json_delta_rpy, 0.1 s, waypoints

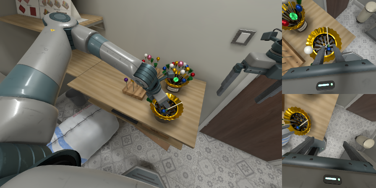R 503 -282 327, 0 0 -100, 0 -100 0, 128. L 497 -12 181, 28 -40 -87, -78 -63 4, 35. Base. Camera 130 20 644, 64 19 -75, 28 -96 0

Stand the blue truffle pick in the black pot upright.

{"right": {"position": {"x": 0.7, "y": 0.1, "z": -0.4}, "rotation": {"roll": -0.1, "pitch": 0.0, "yaw": 0.0}}, "left": {"position": {"x": -10.5, "y": 11.6, "z": -57.1}, "rotation": {"roll": -0.4, "pitch": -9.4, "yaw": 3.1}}}
